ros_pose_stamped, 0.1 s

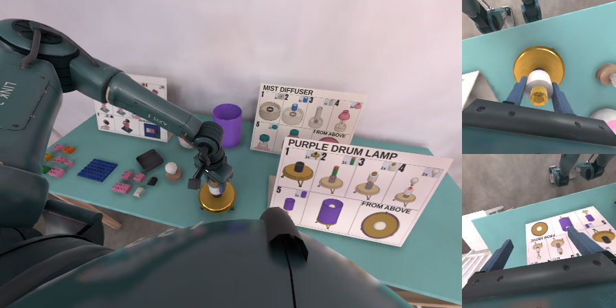R 273 -370 355, 0 0 -100, 0 100 0, 110. L 352 134 117, 0 0 -100, 41 91 0, 47. Base. Head 14 49. Camera 105 19 575, 64 16 -75, 25 -97 0
right_pose: {position: {x: 0.2733, y: -0.3703, z: 0.3553}, orientation: {x: 0.000, y: -1.000, z: 0.000, w: 0.000}}
right_gripper: {position: 0.1100}
left_pose: {position: {x: 0.3524, y: 0.1340, z: 0.1173}, orientation: {x: 0.211, y: 0.978, z: -0.001, w: 0.001}}
left_gripper: {position: 0.0474}
base: {forward: 0.0000, left: 0.0000, turn_left: 0.000}
head: {pan: 0.248, tilt: 0.849}

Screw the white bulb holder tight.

right_pose: {position: {x: 0.2735, y: -0.3703, z: 0.3552}, orientation: {x: 0.000, y: -1.000, z: 0.000, w: 0.000}}
left_pose: {position: {x: 0.3536, y: 0.1333, z: 0.1163}, orientation: {x: 0.434, y: 0.901, z: -0.001, w: 0.001}}
left_gripper: {position: 0.0408}
base: {forward: -0.0001, left: 0.0001, turn_left: 0.000}
